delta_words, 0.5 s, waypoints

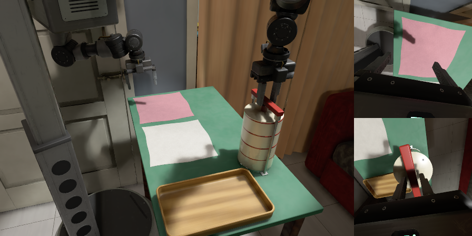R 267 374 672, 0 100 0, 97 0 26, 34. L -167 504 1068, 7 100 5, 98 -8 20, 110. Base. Camera 625, -1 54 84, 100 1 0

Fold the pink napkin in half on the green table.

R left 61 up 31 away 56 tipaway 0 open 12 L right 0 B500500500
